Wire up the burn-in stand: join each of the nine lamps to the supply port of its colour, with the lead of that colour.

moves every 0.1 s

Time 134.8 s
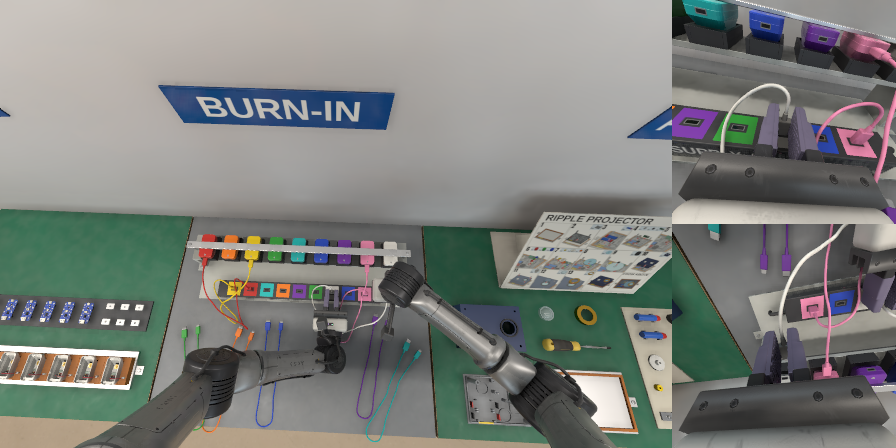C568 R533700276500600500400500504011e595651223 L496720282505507600600500495015e437657230 E500569

hold
hold
hold
hold
L500499491497500500500
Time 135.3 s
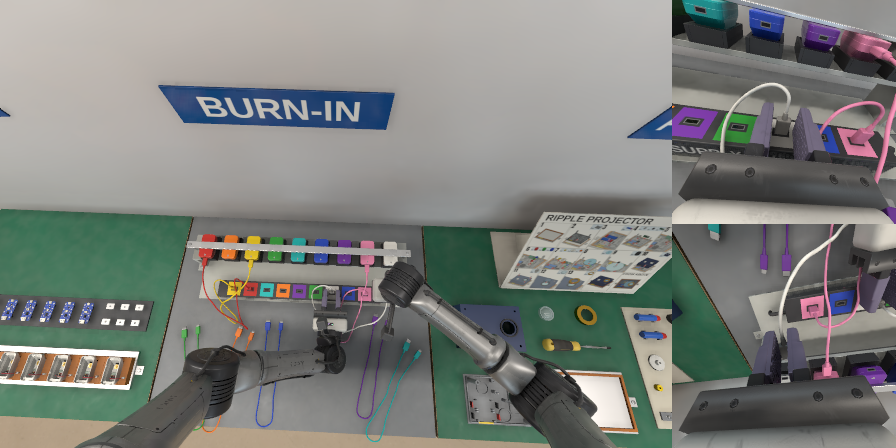C568 R533700276500600500400500504011e595651223 L496720282505507600600500495026e437657230 E500569

L499496479494500500500
L498492467490500501500
L498487460488500501500e470499488
L498478455486501500500e468498487
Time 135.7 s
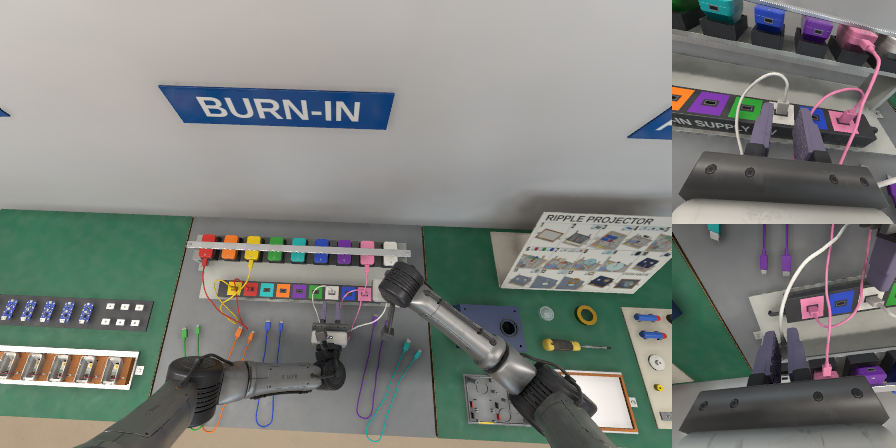C568 R533700276500600500400500504011e595651223 L495717270505520598600500495026e428658226 E500569

L498472452486500500500e468497484
L497467452486500501500e471497481
L495467455487499500512e475498481
L487471463487496494500e474496481
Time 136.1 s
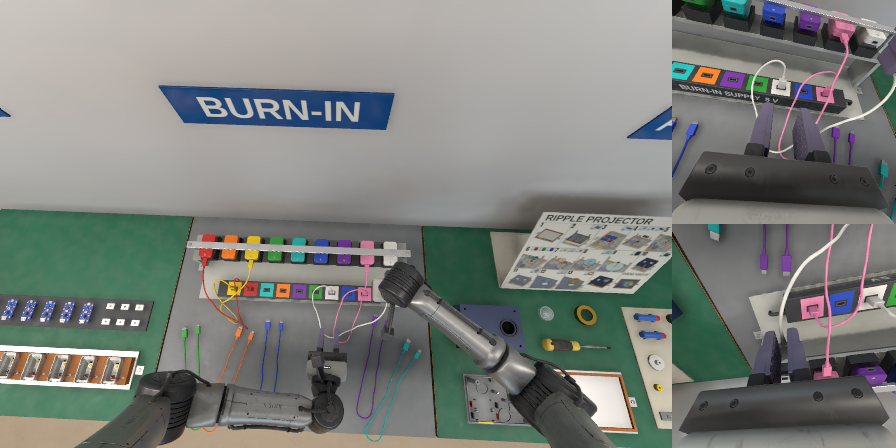C568 R533700276500600500400500504011e595651223 L494704251505539592600499495026e416657219 E500569

R501499501 L477480472487491488500e472494482
R506496504501501500500 L465490483488486482500e466489483
R511495509 L457497491489482477500e461485484
R511501517 L453501495489480475500e457481485
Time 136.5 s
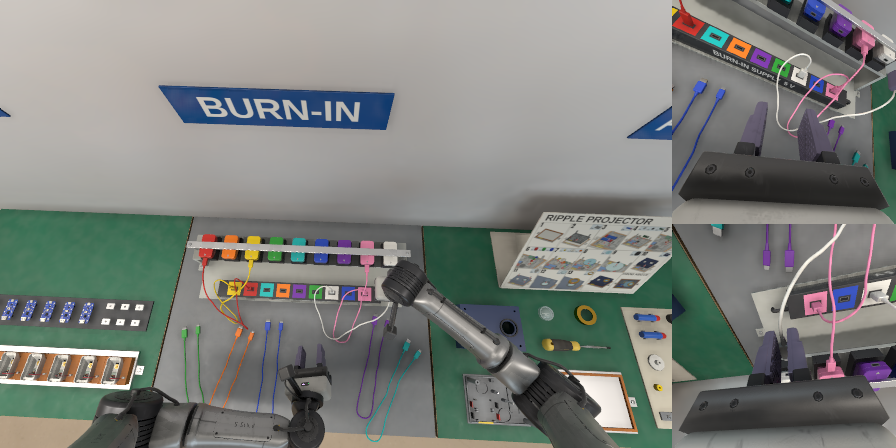C568 R535699277500600501400500505011e597650223 L481699243501555584596477515038e402652212 E500569

R506509523 L453501495488479474500e456479487
R502511523 L453501495488479474500e456475488
R501508518 L456501496489481476500e459473490
R501504510 L472501497493488485500e474481494
